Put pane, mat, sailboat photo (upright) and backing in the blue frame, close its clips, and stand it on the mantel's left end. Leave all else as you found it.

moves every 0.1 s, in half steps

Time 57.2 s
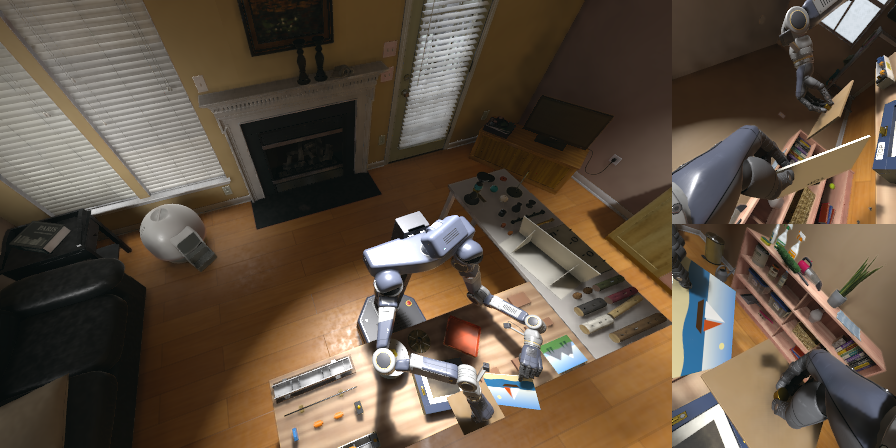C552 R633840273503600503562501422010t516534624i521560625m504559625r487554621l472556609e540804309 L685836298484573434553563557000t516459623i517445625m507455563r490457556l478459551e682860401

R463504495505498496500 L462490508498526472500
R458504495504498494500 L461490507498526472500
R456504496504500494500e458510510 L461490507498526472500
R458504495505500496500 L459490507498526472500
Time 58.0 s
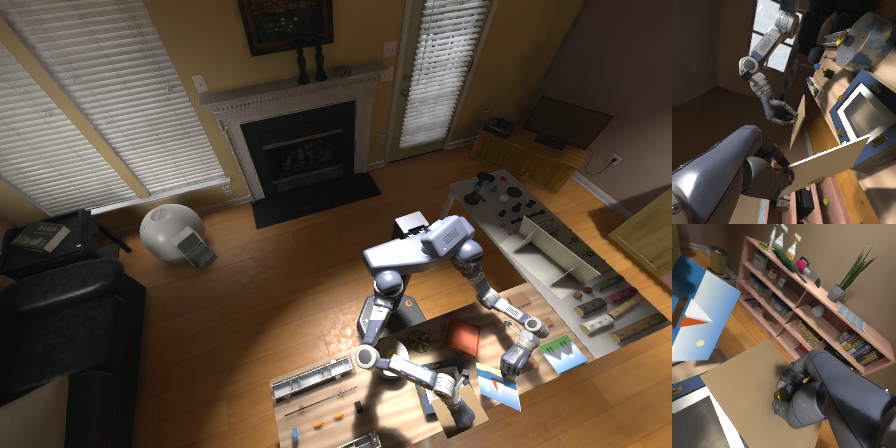C552 R616843270511599510563501423010t515534624i521560625m504559626r487554621l472556609e524811314 L669832301492577437591532528000t516459623i517445625m507455563r490457556l478459551e690852393

R461504496505498496500 L462490508498526472500
R461504496505498496500 L462490508498526472500
R461504496504498494500e471512518 L462490508499524474500
R460504494504500494500e473510517 L462490508499524474500
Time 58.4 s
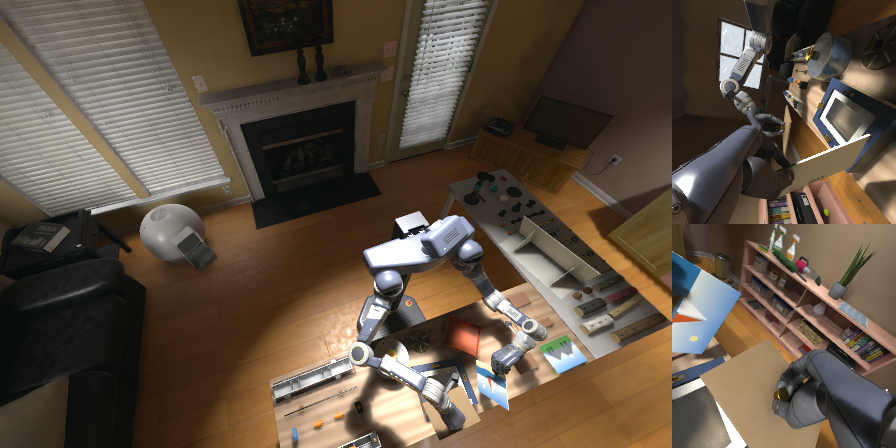C552 R607844268515598513564501424010t515534624i521560625m504559626r487554621l472556609e517814318 L661830302496578438599513509000t516459623i517445625m507455563r490457556l478459551e693846388

R460504494505500496500e478510514 L462490508498526472500
R461504496505498496500 L464490508498526472500
R461504496504498494500 L464490508498526472500
R461504496504500494500 L462494508498524472500
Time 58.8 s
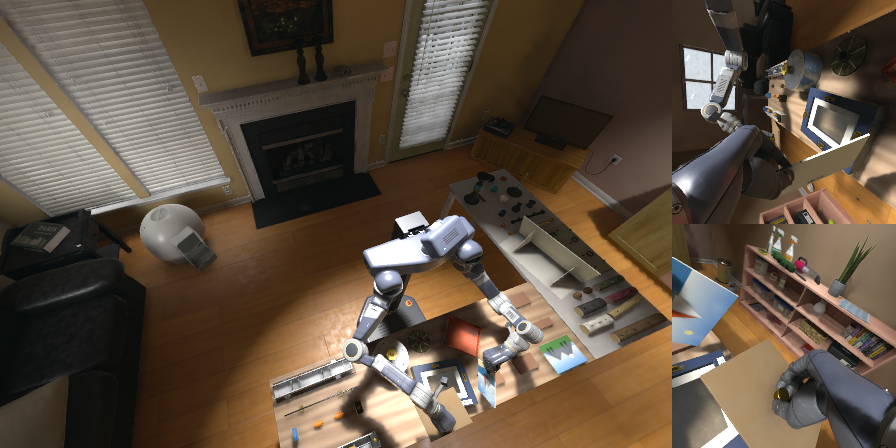C552 R599846267519597517565500424010t515534624i521560625m504559626r487554621l472556609e512817322 L653828303500578437599491490000t516459623i517445625m507455563r490457556l478459551e695839381

R461502496505500496500 L462494508499524474500e504462470
R461502496505498496500 L464496508499526474500
R463504495505498496500 L467498509498526472500
R463504495504500494500 L465502509498524472500
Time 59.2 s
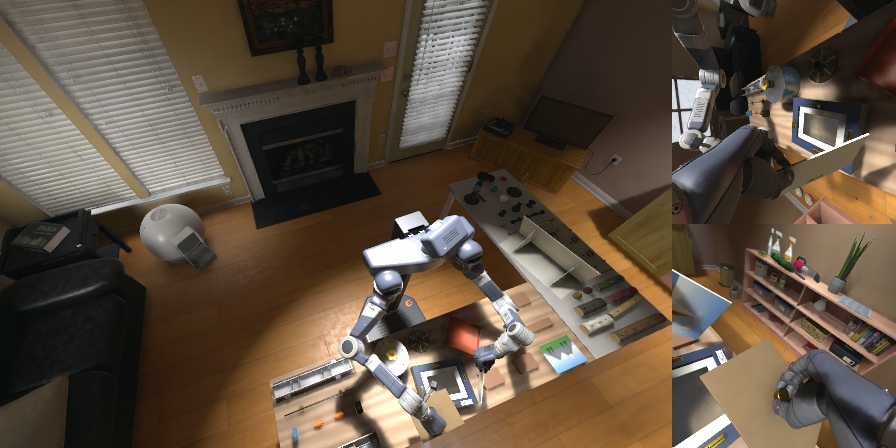C552 R591847265522595520566501425010t515534624i521560625m504559626r487554621l472556609e508820325 L645828304505577436591471471000t516459623i517445625m507455563r490457556l478459551e695831374

R460504494504500494500 L464502508498524472500
R461504496505498496500e488506512 L465504509498526472500
R463504495505498496500e489502509 L467506509499526474500
R463504495505500496500e490504511 L467510509499524474500
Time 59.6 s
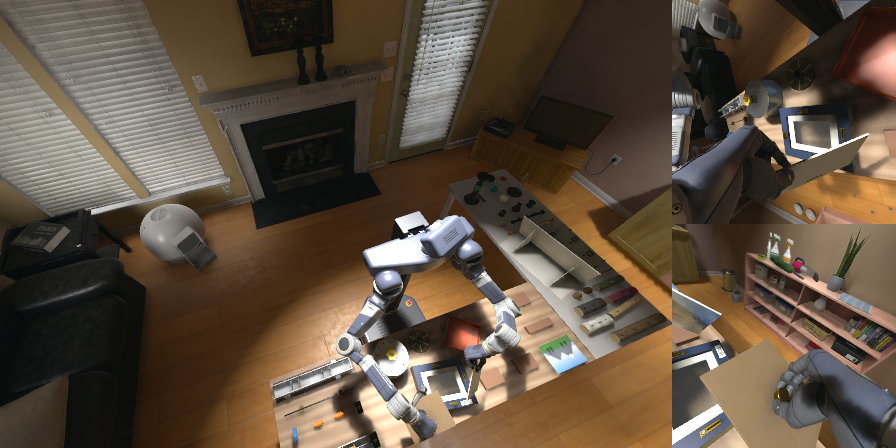C552 R582848264526594524566501425010t515534624i521560625m504559626r487554621l472556609e505822329 L637829305508575434576453456000t516459623i517445625m507455563r490457556l478459551e692824368

R461504496504500494500e492506510 L467512509498524472500e496456476
R459502497504498494500 L468512508498526472500e499452478
R459504497505498496500 L469514510499526474500e487466477
R463504495505498496500 L467518510499524474500e482462475
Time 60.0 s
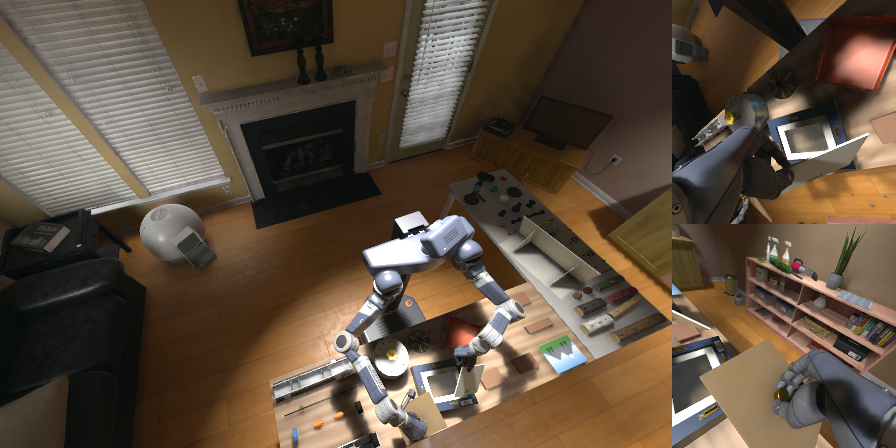C552 R573849262529592527567500426010t515534624i521560625m504559626r487554621l472556609e502824331 L630833307510572432555439443000t516459623i517445625m507455563r490457556l478459551e690816363

R465504496505498496500 L468518508498524472500e485454476
R470502496503500497500 L470518507498526472500e478462477
R475502498503500497500 L469518510499526474500t502493498i501510496
R479500498503500497500 L469518510499526474500
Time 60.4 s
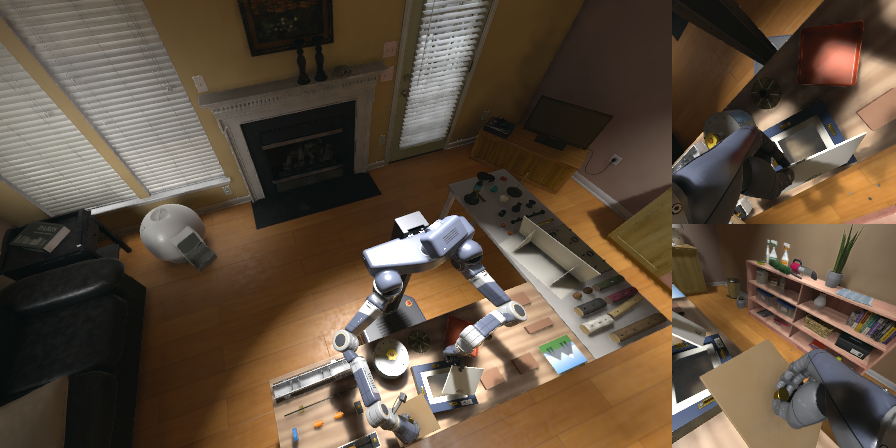C552 R567850261532590530568500426010t515534624i521560625m504559626r487554621l472556609e501824333 L623837308512569429529429436000t516459624i516445625m507455563r490457556l478459551e685808357

R482500499 L473516508497522475500e470466478
R485500500501500497500 L479512507498518481500e480462485
R489498500 L485508507499512487500e484476490
hold
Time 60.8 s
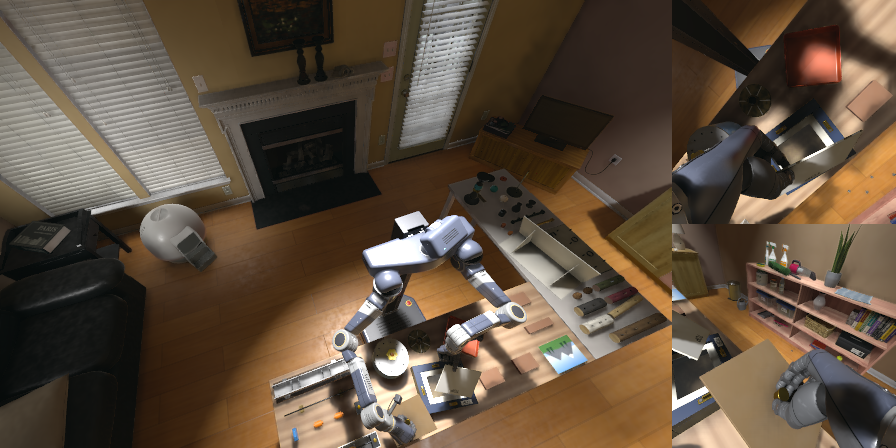C552 R564851261534589531567500426010t515534624i521560625m504559626r487554621l472556609e501825333 L618840308513567427511425434000t516459624i516445625m507455563r490457556l478459551e680802354

hold
L503498503500500500500
hold
hold
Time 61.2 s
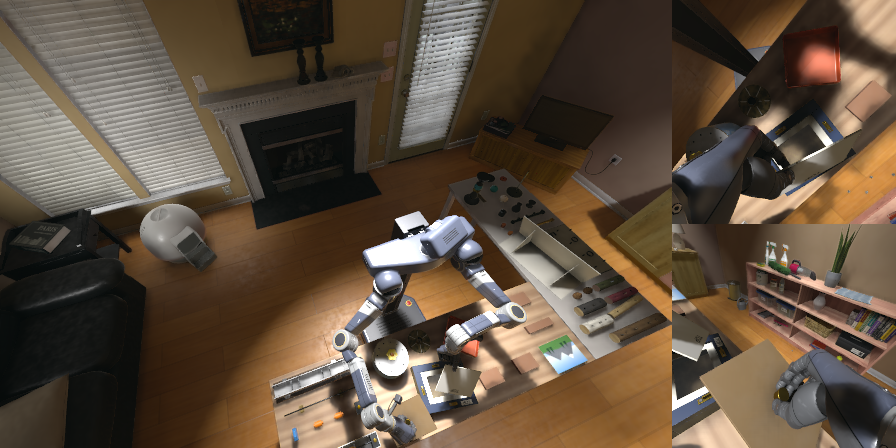C552 R564851261533589530568500426010t515534624i521560625m504559626r487554621l472556609e501825333 L619840308513567427511426434000t516459624i516445625m507455563r490457556l478459551e680801353

hold
hold
hold
hold
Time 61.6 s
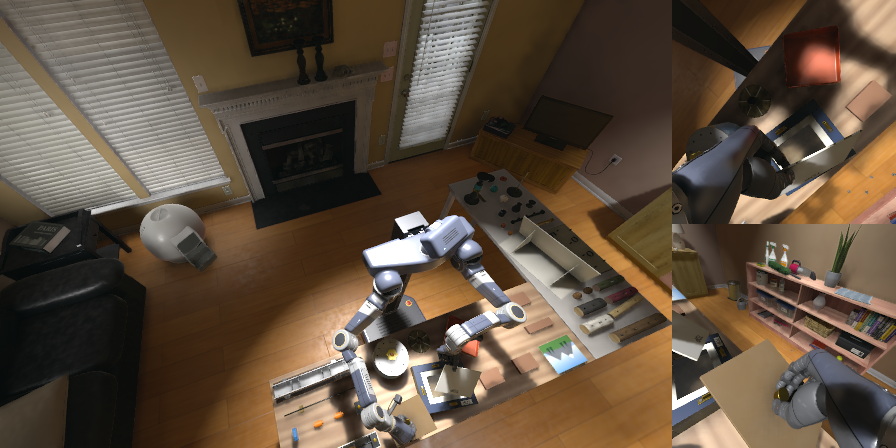C552 R564851261533589530568500426010t515534624i521560625m504559626r487554621l472556609e501825333 L619840308513567427511426434000t516459624i516445625m507455563r490457556l478459551e680801353

R502498505
R504498505
hold
hold
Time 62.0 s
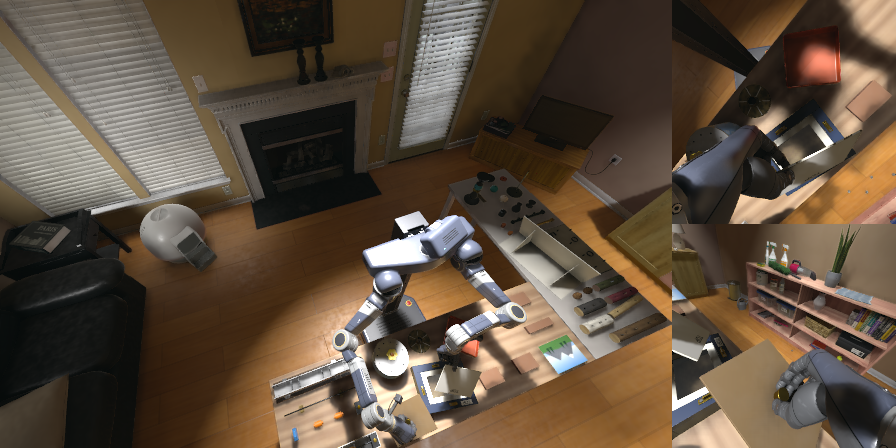C552 R564851261533589530568500426010t515534624i521560625m504559626r487554621l472556609e501825333 L619840308513567427511426434000t516459624i516445625m507455563r490457556l478459551e680801353

hold
L501506506500502500500
L500514511
L502526514500504500500
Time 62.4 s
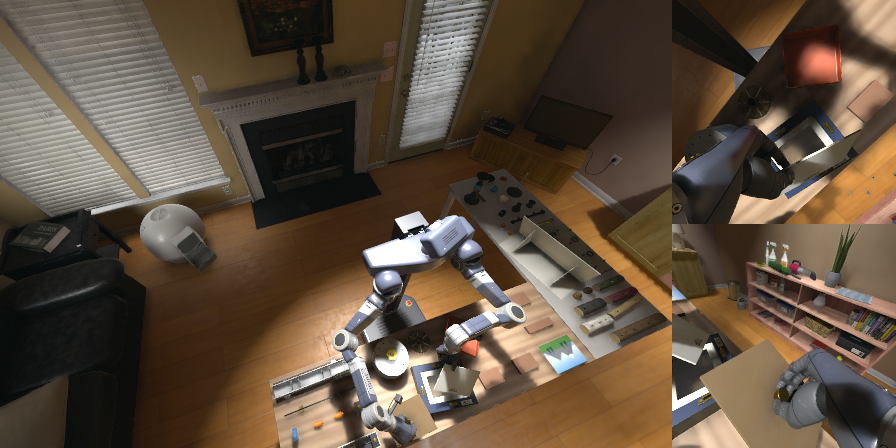C552 R564851261533589530567500426010t515534624i521560625m504559626r487554621l472556609e501825333 L618842309512567427510426434000t516459624i516445625m507455563r490457556l478459551e680802354

L504534518500506500500
L504536518500506500500
L504534514
L503530507500502500500
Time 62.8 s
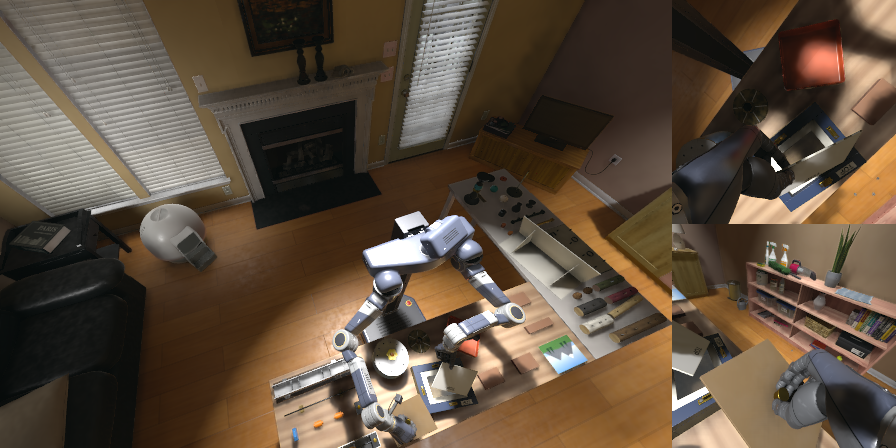C552 R564851261533589530568500426010t515534624i521560625m504559626r487554621l472556609e501825333 L619850312509567426508426434000t516459624i516445625m507455563r490457556l478459551e683807355

L499526503501500497500
L488520497501492493500
Rt502510497m500495498 L474518492502486486500
L470518487502486484500
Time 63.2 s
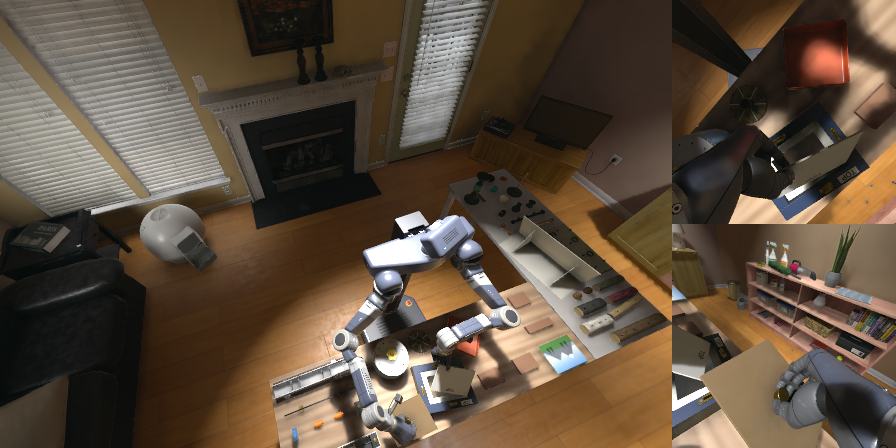C552 R564851261533589530568500426010t515534624i521560625m504558626r487554621l472556609e501825333 L615855310519567428507426433000t516459624i516445625m507455563r490457556l478459551e677808353

L472518486502488486500
R502496504 L476518487500492491500
L479520488t501493498
L483520486e475500494
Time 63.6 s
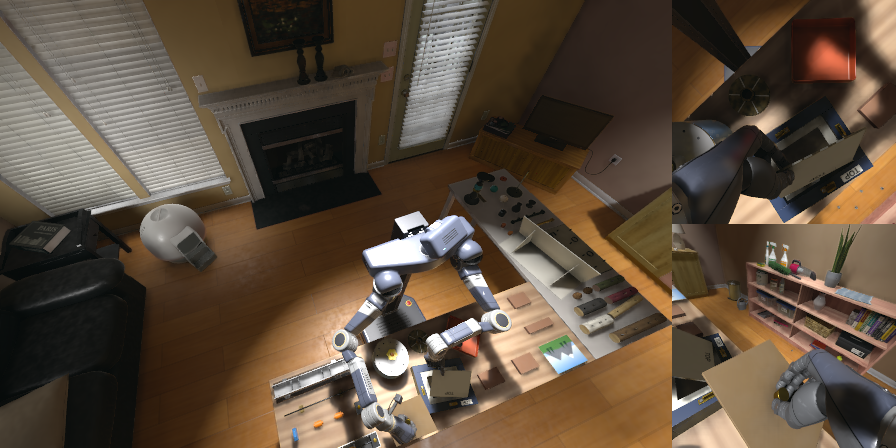C552 R564851261533589530567500426010t516534624i521560625m503558626r487554621l472556609e501825333 L610859307526566430506426433000t516459624i516445625m507455563r490457556l478459551e667809349

L483518486
L485514487
L490514492
L492512493
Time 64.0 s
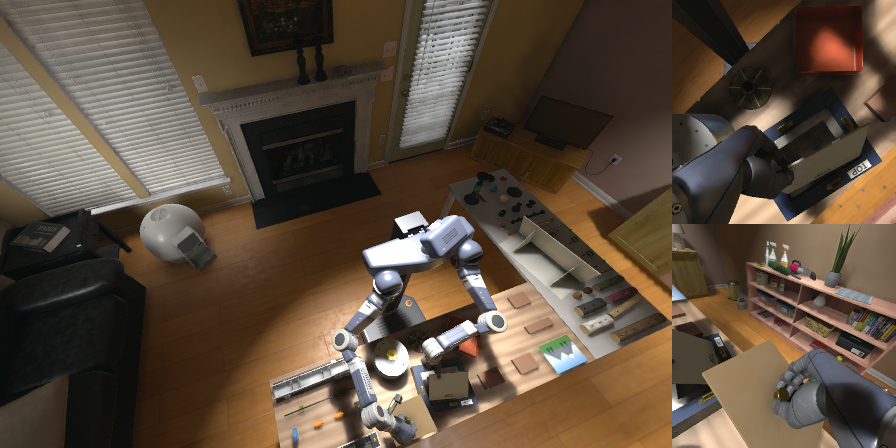C552 R564851261533589530567500426010t516534624i521560625m503558626r487554621l472556609e501825333 L607863304526566430506426433000t516459624i516445625m507455563r490457556l478459551e662809348

L493510494
L492510497
Rt500509497 L493510499
L495508502
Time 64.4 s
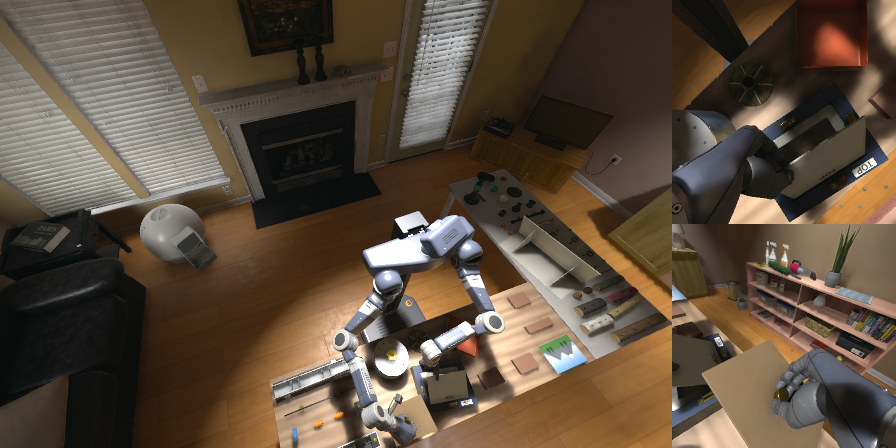C552 R564851261533589530568500426010t516534624i521560625m503558626r487554621l472556609e501825333 L605865303526566430506426433000t516459624i516445625m507455563r490457556l478459551e660810348

L498504505
L500502504
hold
hold
L501500502501500502500t500495498i501508497
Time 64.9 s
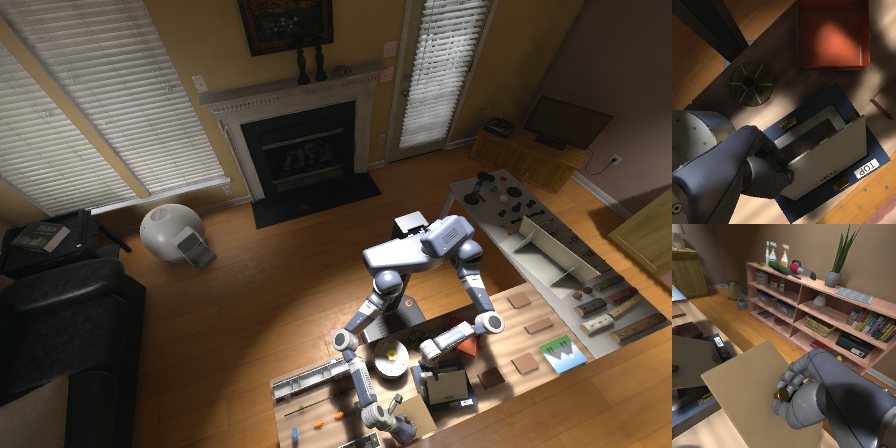C552 R564851261533589530568500426010t515534624i521560625m503558626r487554621l472556609e501825333 L605866303526566430506426433000t516459624i516445625m507455563r490457556l478459551e660811348

L501500502503500503500t500498499i500503499
L501500502505500502500t500501500i500499500
L501502502507500501500t500502500i500498500
L501502502508500503500t500504500i500497499
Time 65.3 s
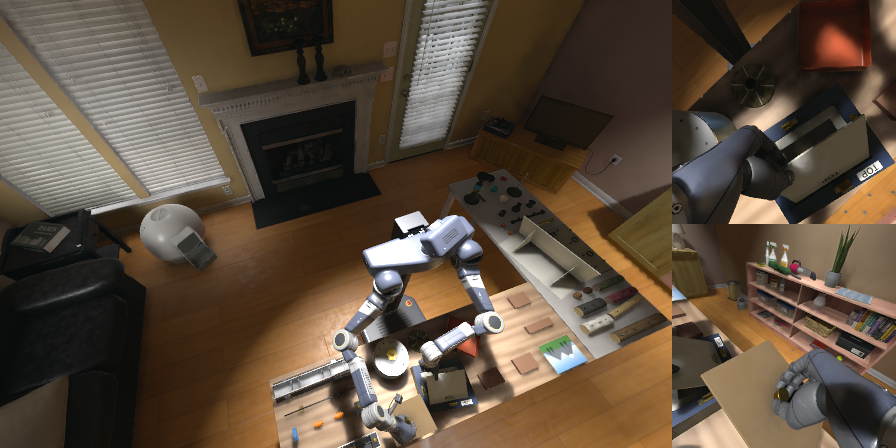C552 R564851261533589530568500426010t515534624i521560625m503558626r487554621l472556609e501825333 L605866303525569432507429430000t516460624i516443625m507455563r490457556l478459551e659811348

L503502501506500504500t500505500i499496500
L503502503506500504500t500514501i499488501m500501505r500502503l500500503
L502502504508500503500t499515501i499487501m500501504r500503504l500501503
L502502504507500501500t499512500m500501507r500502507l501502506
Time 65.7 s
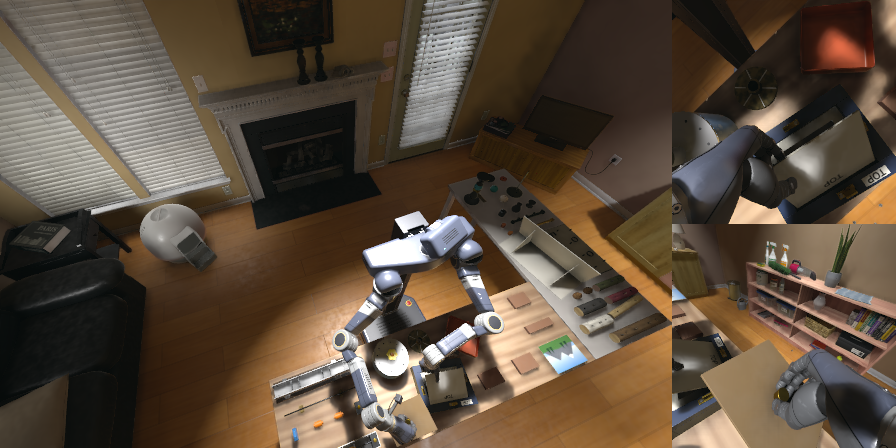C552 R564851261533589530567500426010t515534624i521560625m503558626r487554621l472556609e501825333 L605867303524573436509433426014t516473624i515432625m507456566r490459559l478459553e660812348

L502502504507500501500m500500504
L502504504509500505500m500500506r500500504l500500503
L502506504511500506500m500501503r500500502l500500502
L503508503516500506500m500500502r500500502
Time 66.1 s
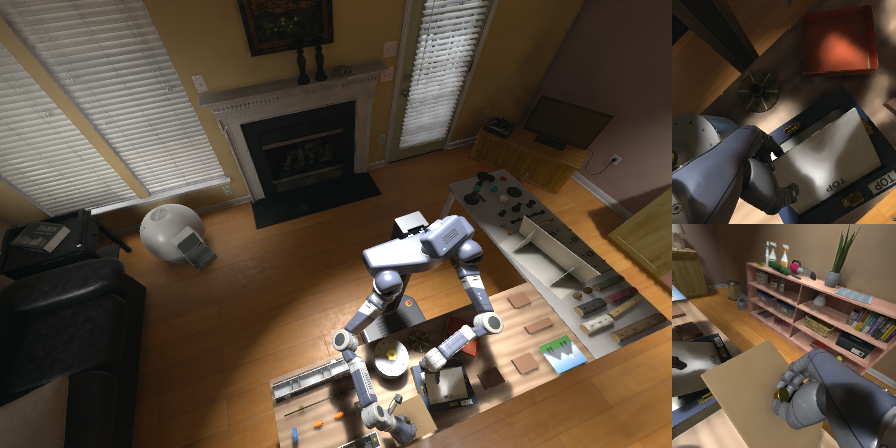C552 R564851261533589530567500426010t515534624i521560625m503558626r487554621l472556609e501825333 L605869304522578442510439422021t515478624i515428625m507457573r490460565l479460558e659813348

L502512504521500508500m500500501
L502514504521500508500l500500501
L501514502521500508500
L502514504521500508500
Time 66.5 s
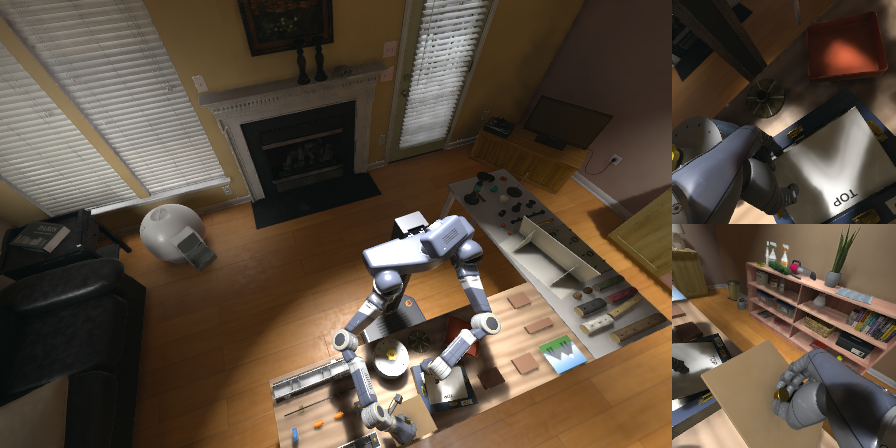C552 R564851261533589530567500426010t515534624i521560625m503558626r487554621l472556609e501825333 L605872304517588455514453413021t515478624i515428625m507457574r490460566l478461560e657815349

L501514506519500507500
L501514506517500508500
L502514504519500507500
L502516505518500505500
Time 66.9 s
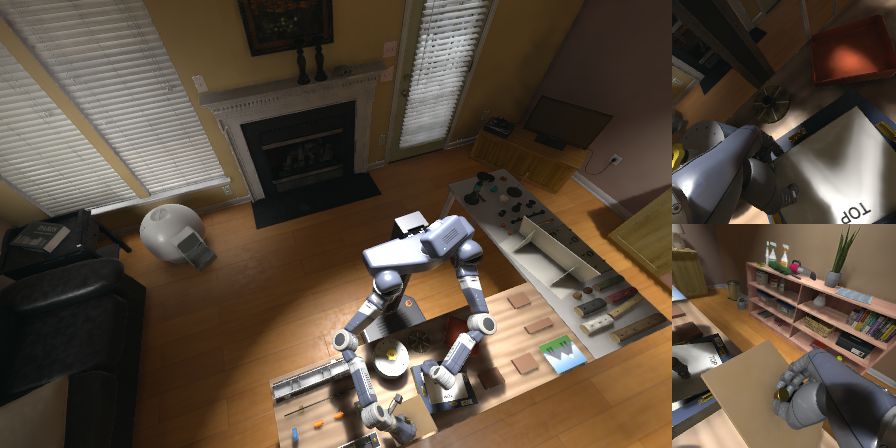C552 R564851261533589530567500426010t515534624i521560625m503558626r487554621l472556609e501825333 L605876305512594469516467407021t515478624i515428625m507457574r490460566l478461560e653816349

L501514506516500506500
L500510509511500506500
L499504513505500502500
L499500518
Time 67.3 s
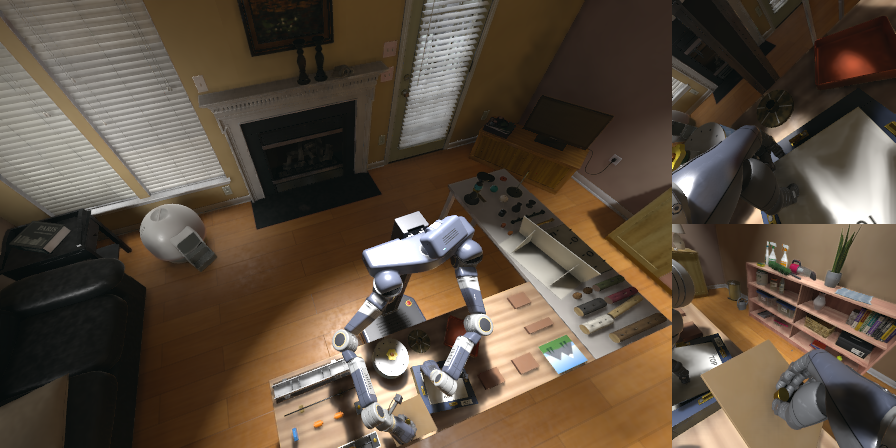C552 R564851261533589530567500426010t515534624i521560625m503558626r487554621l472556609e501825333 L604878307509597477517476404021t515478624i515428625m507457574r490460566l478461560e651818349

L499496518500500500500e508498499
L498482521
Rt499509498 L498468521
L499464518
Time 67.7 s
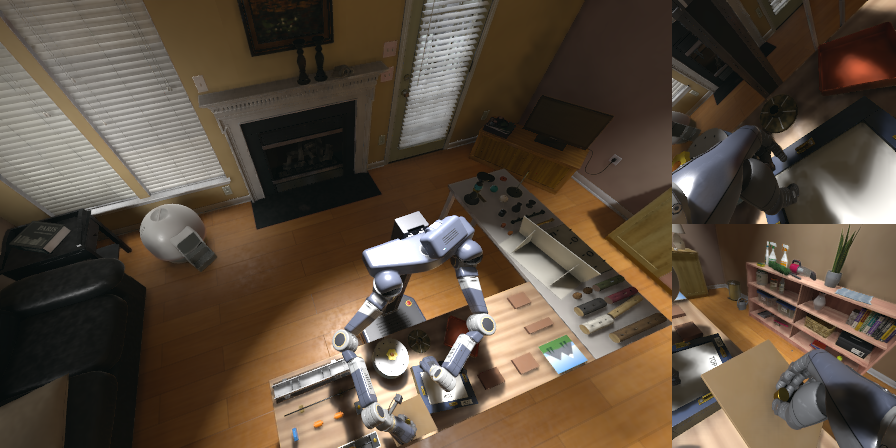C552 R564851261533589530568500426010t515534624i521560625m503558626r487554621l472556609e501825333 L604875311509597477517476404021t515478624i515428625m507457574r490460566l478461560e654817349

L499466513
L500480509
hold
Rt501510497m501495497
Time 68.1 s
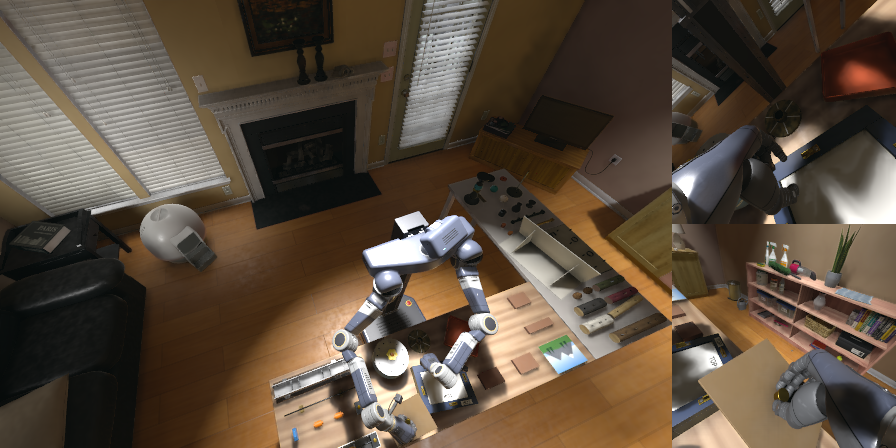C552 R564851261533589530568500426010t514534625i521560625m503558626r487554621l472556609e501825333 L604871312508597477517476404021t515478624i515428625m507457574r490460566l478461560e655816349

L501498502
R502498504 L503498501
R509500509499500503500 L509494500501494502500
R517502514497502503500 L520492500503486501500
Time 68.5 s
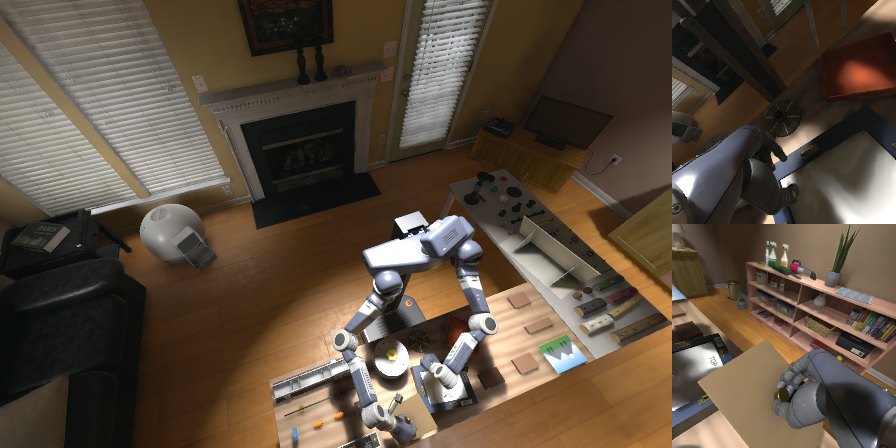C552 R565851261533589530567500426010t514534624i521560625m504558625r487554621l472556609e501825333 L604870312509597478519477405021t515478624i515428625m507457574r490460566l478461560e656816349

R526504519495504504500 L534486498505476502500
R530506524495504504500 L543482494505470502500
R535510528494504507500 L549480493505466502500
R538510531493506510500e495506509 L549480493508464503500e538494507
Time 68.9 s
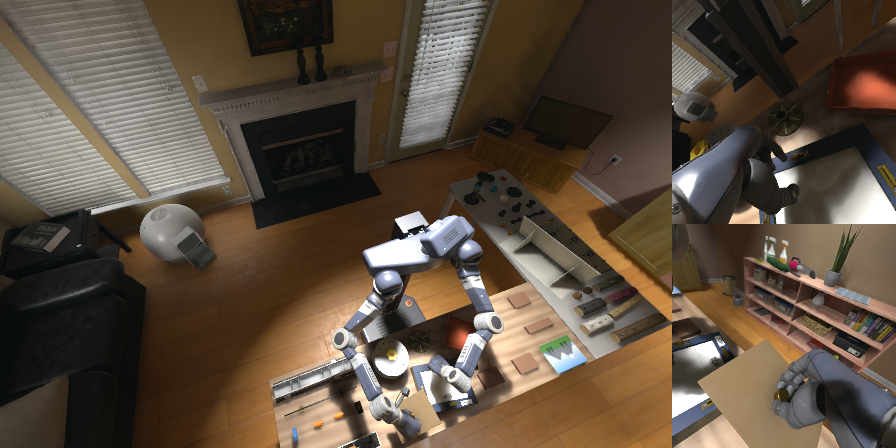C552 R571853266530592526565500424010t514534624i521560625m504558625r487554621l472556609e500828336 L613867311511598484539481410021t515478624i515428625m507457574r490460566l478461560e663816350

R544510533493506510500e494502507 L549480493508462503500
R547512536493506508500t502510497 L549480491507464501500
R545514537493506508500 L549480493507464501500
R544512535492506510500 L551480492505464502500
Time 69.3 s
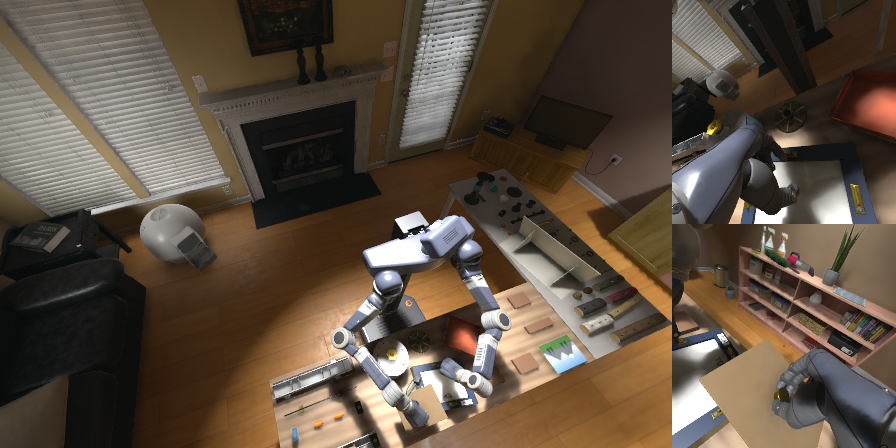C552 R580856272525595520562500421010t515534624i521560625m504558625r487554621l472556609e499829337 L624863309513599493563487423021t515478624i515428625m507457574r490460566l478461560e671816352

R544512533492506510500 L549480493506464504500
R546512534493506508500 L549482493508464503500
R546512534493506508500e512498488 L551484492507464501500
R544512533493506510500e514494483 L551484492507464501500
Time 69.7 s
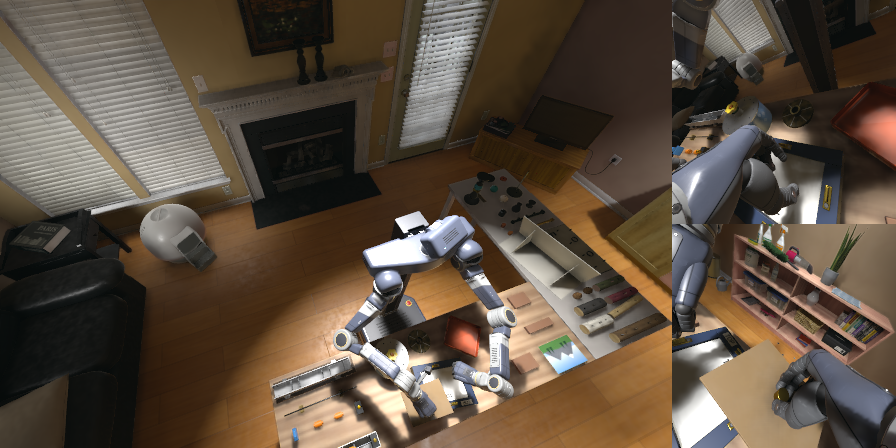C552 R590860279519597513558500418010t515534624i521560625m504558625r487554621l472556609e501830336 L634859307512599502582492443021t515478624i515428625m507457574r490460566l478461560e679816356

R544512533493506510500e520500480 L551486492505464502500
R544512535493506510500m500496499e525504478 L551486492505464502500
R544512535491506509500e529504478 L553488491508464503500
R544512535491506509500e533504476 L553488491508464503500
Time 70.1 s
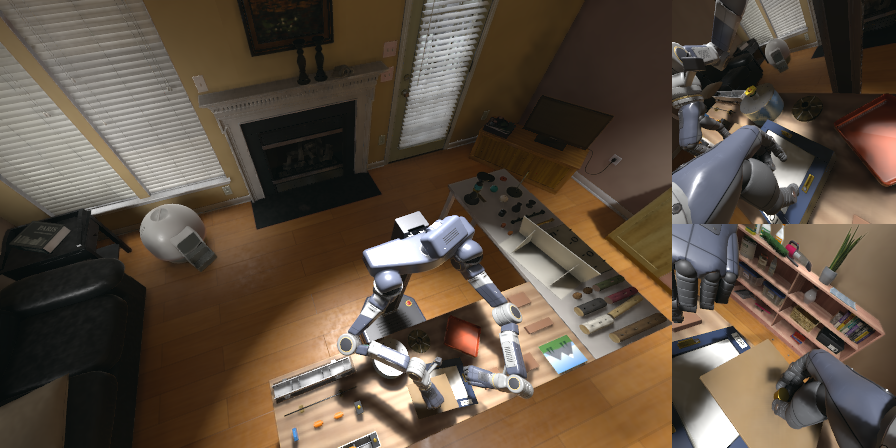C552 R599863286512599507554499416010t515534624i521560625m504558625r487554621l472556609e506830332 L646856305508599511594496467021t515478624i515428625m507457574r490460566l478461560e685816359

R544512535493506510500 L554488493505464502500
R544512533493506510500 L554490493505464502500
R546514534491506509500 L553492491507464501500
R546514534491506509500 L551494492507464501500
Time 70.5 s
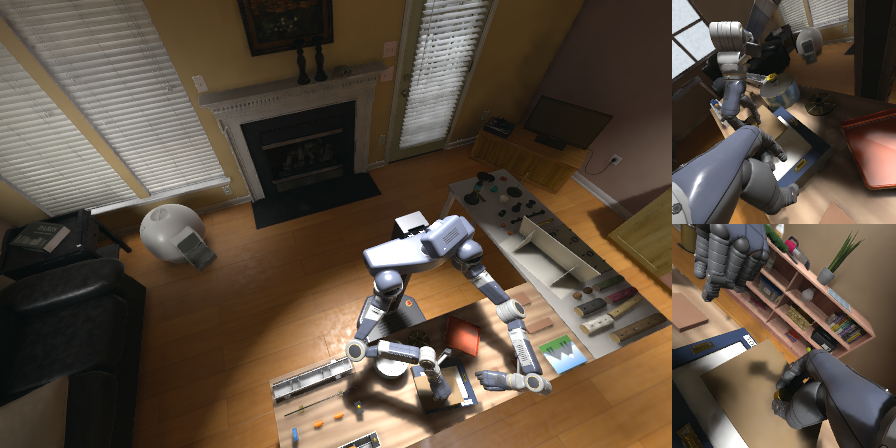C552 R608866292506600500550497413010t515534624i521560625m504558625r487554621l472556609e515832327 L657854303502598517600499494021t515478624i515428625m507457574r490460566l478461560e691816363

R544514535493506510500e557502470 L551498492507464501500e521492517
R541512532493506510500e556498473 L549504493505464502500
R534508526494504507500e550500480 L549510493505464502500
R528508523495504504500e542502485 L548518494506466504500
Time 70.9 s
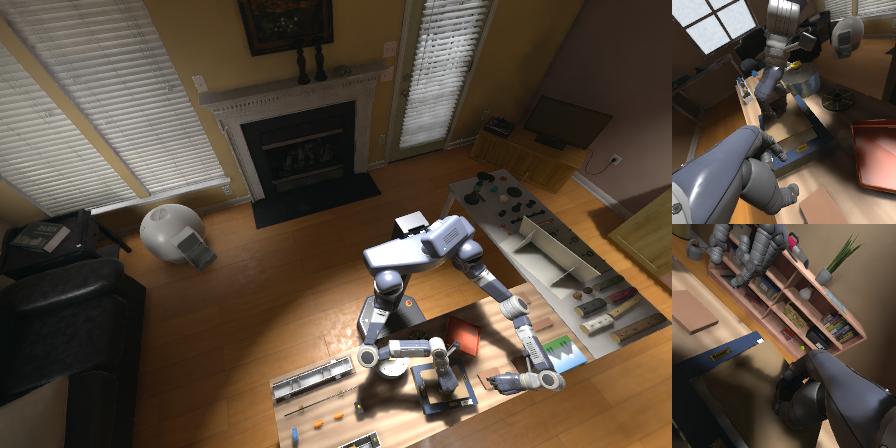C552 R617869299499600495547496412010t515534624i521560625m504558625r487554621l472556609e527833321 L668855300495597522598500522021t515478624i515428625m507457574r490460566l478461560e696816367

R521506517495504504500 L538516496505472502500
R515504513495502504500 L526510499504480500500
R509502509 L512504501502490499500
hold
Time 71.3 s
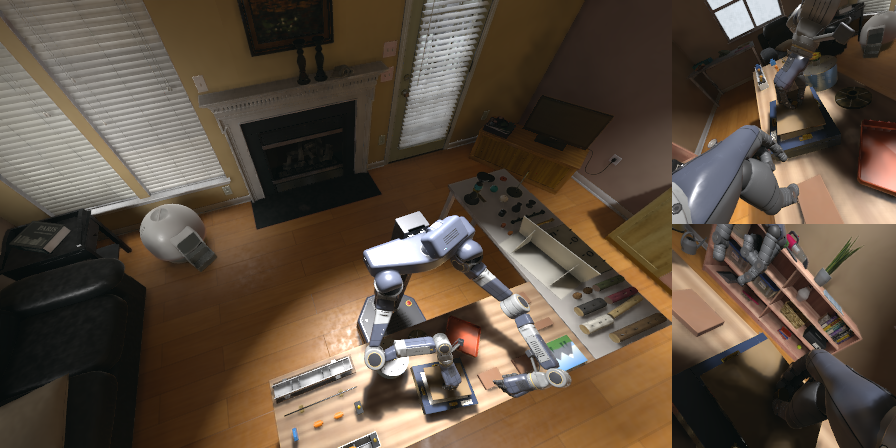C552 R621871301496600492545495411010t515534624i521560625m504558625r487554621l472556609e533833320 L675858300490597524593500537021t515478624i515428625m507457574r490460566l478461560e698817369

L496500502
hold
hold
L499498503
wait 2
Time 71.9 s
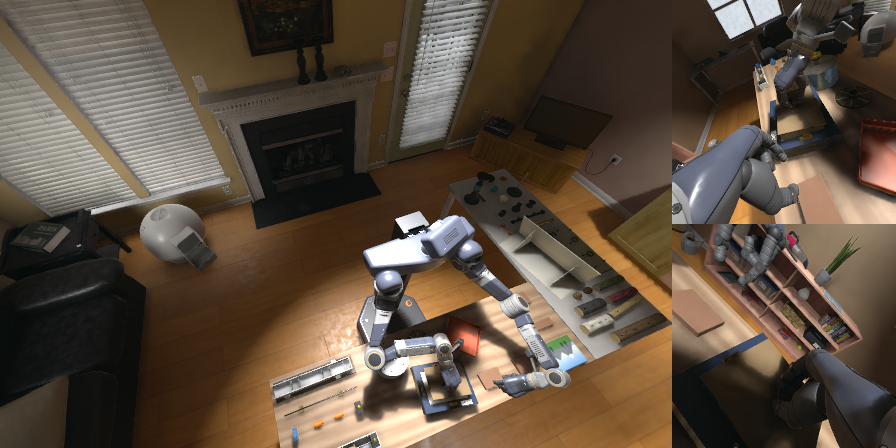C552 R621871301497600492545495411010t515534624i521560625m504558625r487554621l472556609e533833320 L674858300491597524593500537021t515478624i515428625m507457574r490460566l478461560e698817369

hold
R499498503500502500500
L497498503
R499498503500500500500 L495498502
hold
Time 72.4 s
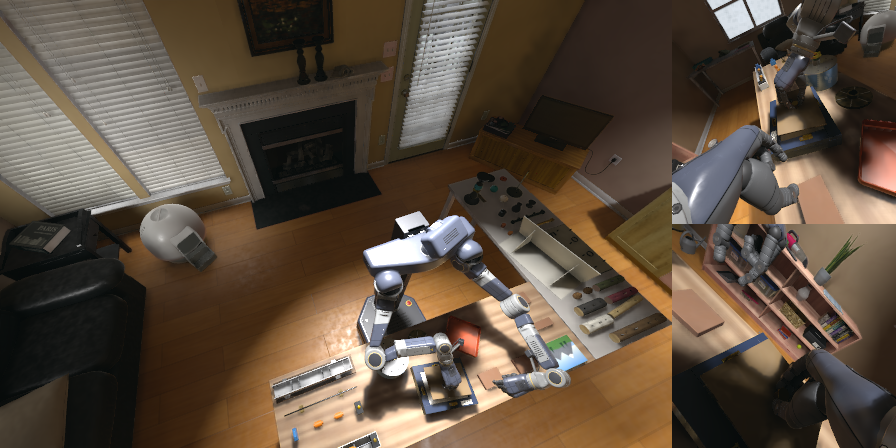C552 R621871301496600492545495411010t515534624i521560625m504558625r487554621l472556609e533833320 L674858300491597524593500537021t515478624i515428625m507457574r490460566l478461560e698817369

hold
hold
R497502497
R495508494498498501500
R491516491496494502500
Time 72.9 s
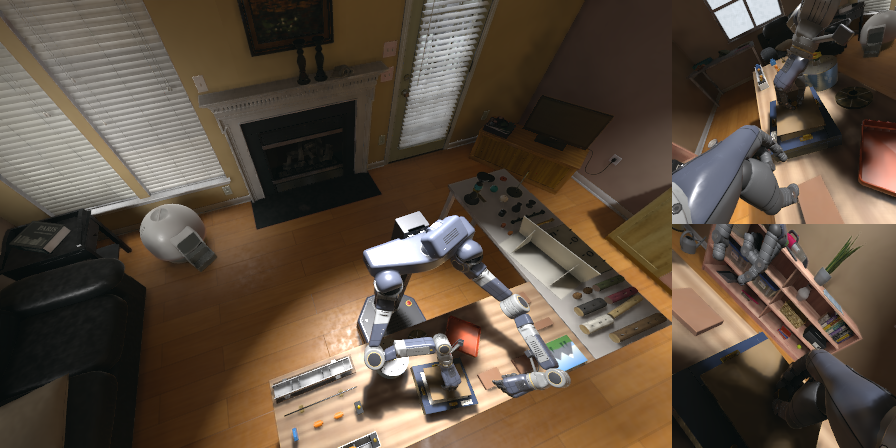C552 R620872301496600492545495411010t515534624i521560625m504558625r487554621l472556609e532833320 L674858299491597524593500537021t515478624i515428625m507457574r490460566l478461560e698817369

R488522488496494502500
R491522489498496501500
R494520496498496501500
R500512504
